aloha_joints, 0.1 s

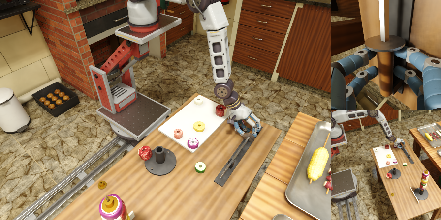R joints 11 79 83 152 24 17, 916 -95 39, 64 7 -76, -76 0 -65, 24, tips 18 -20 147, 18 20 147, -18 20 147, -18 -20 147. Torso joints 555. Base. Camera 1068 -861 826, -49 55 -68, 77 63 -4
[0.195, 1.382, 1.448, 2.650, 0.416, 0.303, 0.19, 0.018, -0.020, 0.147, 0.018, 0.020, 0.147, -0.018, 0.020, 0.147, -0.018, -0.020, 0.147, 0.555, 0.000, 0.000, 0.000]

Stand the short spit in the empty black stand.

[0.195, 1.382, 1.449, 2.650, 0.416, 0.304, 0.05, 0.019, -0.015, 0.146, 0.018, 0.012, 0.146, -0.018, 0.012, 0.146, -0.018, -0.014, 0.145, 0.555, 0.000, 0.000, 0.000]
